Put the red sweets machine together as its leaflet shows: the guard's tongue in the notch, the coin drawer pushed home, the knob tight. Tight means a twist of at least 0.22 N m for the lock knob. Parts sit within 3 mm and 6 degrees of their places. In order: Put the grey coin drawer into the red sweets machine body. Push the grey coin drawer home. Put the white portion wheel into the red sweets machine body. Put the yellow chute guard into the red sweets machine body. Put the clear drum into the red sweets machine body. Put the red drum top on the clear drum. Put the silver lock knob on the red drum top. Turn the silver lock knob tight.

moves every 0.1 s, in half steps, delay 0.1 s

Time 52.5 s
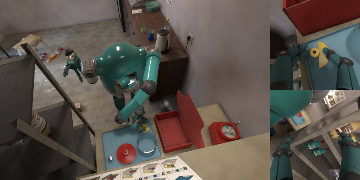C555 R368710430530524408461415465126t500425646i512574647m488574647e380763470 L498776362571569509491522403041t500530646i512472646m488471647e505683381

L500500500502500502500
hold
L500500500500500500500
hold
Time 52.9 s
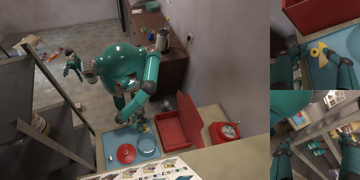C555 R368710430530524408461415465126t500425646i512574647m488574647e380763470 L498776362571570510491523403041t500530646i512472646m488471647e505683381

Lt500495500i500504500m500504500
L500500498t500487500i500512500m500512500
L500502498m500512500
L500502498500500498500t500497499i500502500m500502500
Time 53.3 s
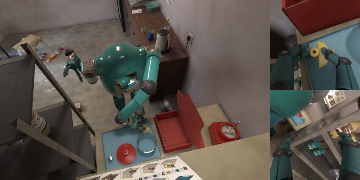C555 R368710430530524408461415465126t500425646i512574647m488574647e380763470 L498776362571570510491523403032t500525646i512476647m488475647e505683381

Lt500492497i500506498m500506498
Lt500487495i500509497m500510496
Lt500484494i500512496m500513496
Lt500488495m500513495
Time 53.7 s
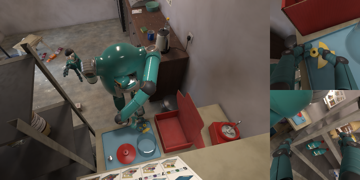C555 R368710430530524408461415465126t500425646i512574647m488574647e380763470 L498776361572569510491523403015t500515644i512487645m488480646e505684381

Lt500489496m500515495
Li500502500m500517495
L500494500500504500500m500517494
L498486498500510500500m500518494
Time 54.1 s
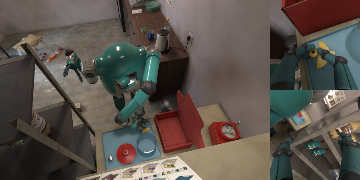C555 R368710430530524408461415465126t500425646i512574647m488574647e380763470 L498776362572569509491523403010t500513644i512493643m488479647e505684381

L493480495500526502500e492466503
L488480492502540502500
L488486490502550500500
L488494488502556500500t500492497m500517494
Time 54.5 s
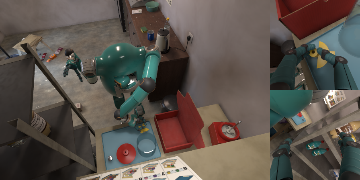C555 R368710430530524408460415465126t500425646i512574647m488574647e380763470 L497772360572570494469523408010t500513644i512493643m488479647e503678382

L488500488502560500500i500499500
L488500490502560500500i500499501m500516495
L488500492502560500500t500493498
L490500491502558500500
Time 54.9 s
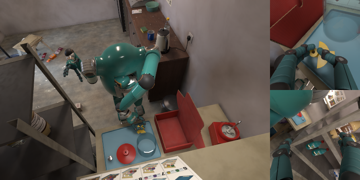C555 R368710430530524408461415465126t500425646i512574647m488574647e380763470 L494772357564570468437524426011t500514644i512493643m488480647e502671383

L492502491502558500500i500499500m500513495
L492504491502560498500t500493497i500498500m500511496
L495508493502560498500t500495498i500497501m500510497
L495510495502558498500t500496498i500497501e511484502
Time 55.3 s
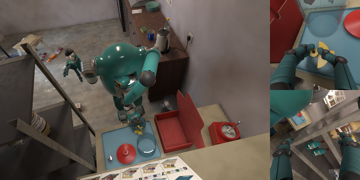C555 R368710430530524408461415465126t500425646i512574647m488574647e380763470 L492773354542570442410526466012t500515645i512491644m488480647e503666384

L497514496502550498500t500495498m500512496e510492500
L500516498502540500500t500493498i500501500m500513496e514500498
L500516500502524500500t500491496i500502499m500514495
L500510500500512500500t500490496i500503499
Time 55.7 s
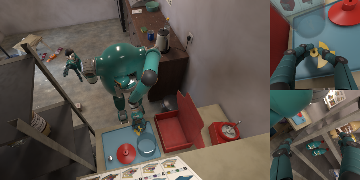C555 R368710430530524408461415465126t500425646i512574647m488574647e380763470 L491776353521571433404527499013t500516645i512489644m488481647e506664384

hold
Lt500491497
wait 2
Lt500496499m500507498
Lt500500499m500501500
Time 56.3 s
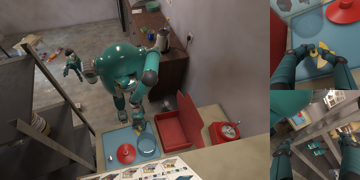C555 R368710430530524408461415465126t500425646i512574647m488574647e380763470 L491776353519571432404527502012t500515645i512492644m488480647e506665384

Lt500502500i500498500m500499500
Lt500503500i500497500m500498500
Lt500504500i500495500m500497499
Lt500509500i500489501m500493499
Lt500511500i500485502m500492499
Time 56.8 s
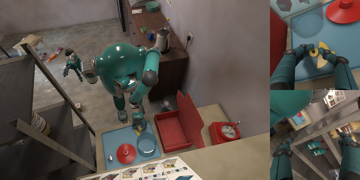C555 R368710430530524408461415465126t500425646i512574647m488574647e380763470 L491777353519571432404527502017t500518645i512489644m488478647e506665384

Lt500509501i500486503m500495500
hold
Li500495501
L500500500500496500500
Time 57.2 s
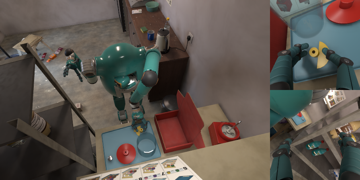C555 R368710430530524408461415465126t500425646i512574647m488574647e380763470 L491777353519571432404527502039t500529645i512474646m488471647e506665384

L500500500500490500500
L498500500498480500500i500499500
L498500500498466502500
L500498498498454502500
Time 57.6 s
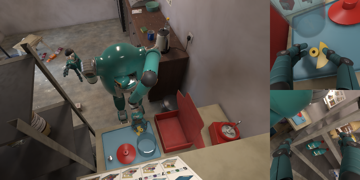C555 R368710430530524408461415465126t500425646i512574647m488574647e380763470 L491777353522571433404527497040t500529646i512472647m488471647e505666384

L499498496498446502500
L498498498497442505500e480522499
L498498498496440503500
L497498496496442503500
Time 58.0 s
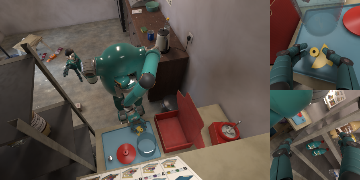C555 R368710430530524408461415465126t500425646i512574647m488574647e380763470 L491776353546570446413525458041t500529646i512472647m488471647e502670383

L499500496498442502500
L501500496498440500500
L499500496500440500500
L501500496500442500500
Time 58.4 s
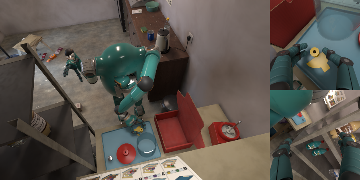C555 R368710430530524408461415465126t500425646i512574647m488574647e380763470 L491776353563570466435523427041t500529646i512472647m488471647e500677383

L501500496500442500500
L501500496500444500500
L501500496500450500500
L502500498500462500500
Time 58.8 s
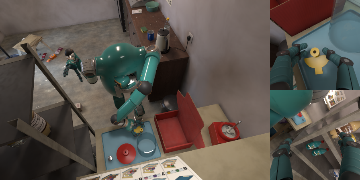C555 R368710430530524408461415465126t500425646i512574647m488574647e380763470 L491776353572570500477523405041t500529646i512472647m488471647e499686382

L502500498500474500500
L502500500498486500500
hold
hold
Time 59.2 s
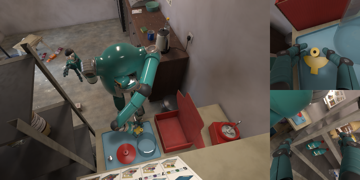C555 R368710430530524408461415465126t500425646i512574647m488574647e380763470 L491776353570570515498523403041t500529646i512472647m488471647e498691382

hold
L500502498t500491500i500508500m500508500
L499502496t500488500i500512500m500512500
L499502496502500498500t500489500i500512500m500512500
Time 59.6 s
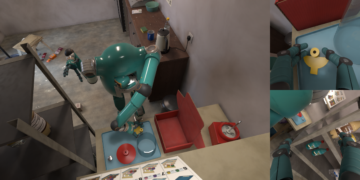C555 R368710430530524408461415465126t500425646i512574647m488574647e380763470 L492776353570570515498522403033t500525646i512475647m488474647e498691382

Lt500497499i500503499m500503499
L500502500500500500500t500492497i500506498m500506498
Lt500487495i500508497m500510497
L500500500t500485494i500510496m500512496
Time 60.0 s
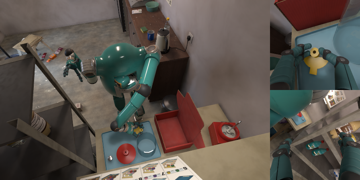C555 R368710430530524408461415465126t500425646i512574647m488574647e380763470 L492776352571569515498523403019t500518645i512483646m488481646e497692383

Lt500488495i500507498m500513496
L500498500i500504499m500515495
L500492500
L500482502m500516495
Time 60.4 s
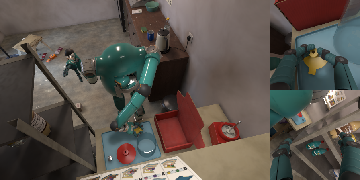C555 R368710430530524408461415465126t500425646i512574647m488574647e380763470 L491776352571569515498523403011t500514644i512493643m488480647e497692383

L501464504500504500500t500490496i500501500
L501446508500508500500
L504426513502514500500
L507410517502518500500
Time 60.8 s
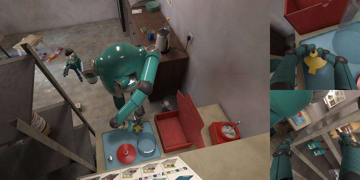C555 R368710430530524408461415465126t500425646i512574647m488574647e380763470 L492767354571569512494523403010t500514644i512493643m488480647e500685382

L513400516504522501500
L521396515506526501500
L530394509506528501500
L535396504507530503500e554404530
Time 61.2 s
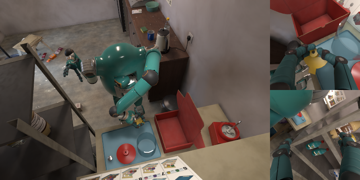C555 R368710430530524408461415465126t500425646i512574647m488574647e380763470 L495745356572570501476525406010t500514644i512494643m488480647e507664384

L542398499507528505500t500491497e561410536
L548400494507528505500
L553402491507528505500
L557406490507528505500t500492497i500499500
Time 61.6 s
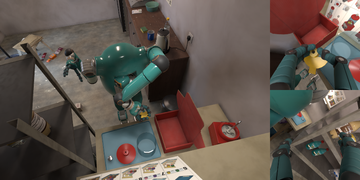C555 R368710430530524408460415465126t500425646i512574647m488574647e380763470 L503726356568572490458528414010t500514644i512494643m488480647e521645392

L563406487505528507500t500493498i500498501m500513496
L567410487503528508500
L571416488501528508500t500494498i500498501m500514495
L577420487501528508500i500498501m500512496
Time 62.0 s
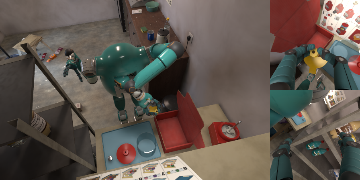C555 R368710430530524408461415465126t500425646i512574647m488574647e380763470 L517706353561577479439528426011t500515645i512492643m488480647e540634404

L581424486499528506500t500495499i500498501m500511497e590486574
L585428488497528505500t500496499i500498501m500510497e584492579
L591436489495528505500t500496499i500498501
L596444492494528503500t500497499i500497501m500508498
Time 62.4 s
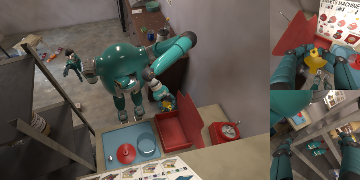C555 R368710430530524408461415465126t500425646i512574647m488574647e380763470 L533689350550580466423523440013t500516646i512490644m488481647e559630420

L600446493490528502500t500498499i500497501m500507498
L603460495490528500500t500499499i500497501m500506498
L607470498491530497500m500505498e568542580
L608478504491530495500t500496499i500499500m500507498e558542581
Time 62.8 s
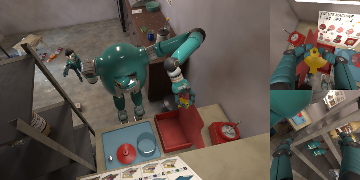C555 R368710430530524408461415465126t500425646i512574647m488574647e380763471 L557678348538578451410518459016t500517646i512487646m488481647e576637436

L611490508491528495500t500492497i500502499m500508497e552548580
L611504510491528495500t500489496i500505498m500511496e545554576
L610512514493528493500e539556573
L609518520493526493500m500512496e530552570
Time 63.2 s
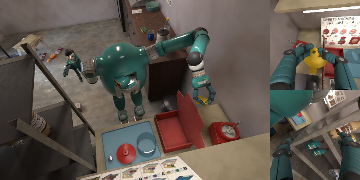C555 R368710430530524408461415465126t500425646i512574647m488574647e380763470 L578676349529574440405518476014t500516645i512488645m488481647e587647453

L605528523495522493500
L602538526495518495500t500492497m500511496
L596544529497512494500t500493498i500499501m500510497
L595548533t500494498
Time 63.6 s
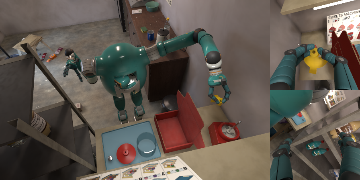C555 R368710430530524408461415465126t500425646i512574647m488574647e380763470 L600682354521571432403521491012t500515645i512491644m488481647e592657467

L591552533
L587554534t500495498i500499500m500509497
L576548532500500498500t500496499i500498501m500508498
L563542528t500497499
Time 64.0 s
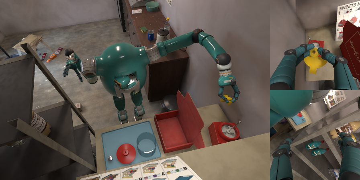C555 R368710430530524408461415465126t500425646i512574647m488574647e380763470 L620693362521570431403522494013t500515645i512490645m488481647e593663474

L544528519i500498500
L526518512t500497499i500498500m500507498
L513508506t500498499i500498500m500506498
Lt500497499m500507498
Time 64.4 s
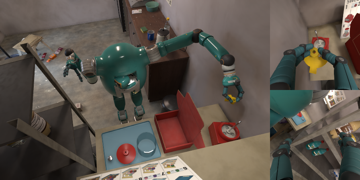C555 R368710430530524408461415465126t500425646i512574647m488574647e380763470 L630700366521569431403523494015t500516646i512488645m488481647e593665477

Lt500495498i500501500m500509497
Lt500492497i500503499m500510497
L499500496t500491497
L502500475i500503499m500511496
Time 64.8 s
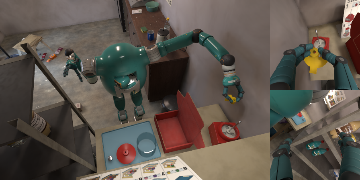C555 R368710430530524408461415465126t500425646i512574647m488574647e380763470 L631700366521570431403523494014t500516645i512489645m488481647e593665477

L506500452500500502500
L506500440t500494498i500501500m500510497
L507500444t500495498i500499500m500509497
L505500467t500496499i500498501m500508498e496486466
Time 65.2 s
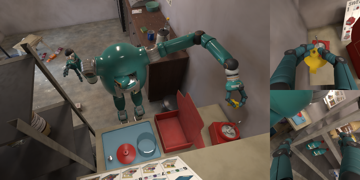C555 R368710430530524408461415465126t500425646i512574647m488574647e380763470 L632700356520570432403522494013t500516645i512490644m488481647e594662468

L500500490t500497499i500497501m500507498
hold
L500502500t500497499
Li500498500
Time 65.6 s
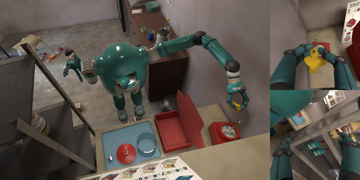C555 R368710430530524408461415465126t500425646i512574647m488574647e380763470 L632700354521570431403522494015t500516646i512488645m488481647e594660464

Li500499500m500508497
L502500489500502500500t500496499
L504500475t500494498i500501500m500509497
L506504452t500492497i500503499m500509497
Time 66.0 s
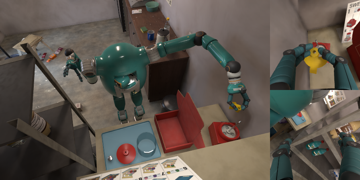C555 R368710430530524408461415465126t500425646i512574647m488574647e380763470 L633700352520570431403522494016t500517646i512487645m488482647e594660463

L507506436502500500500
L506512440
L505516455t500494498
L504520477
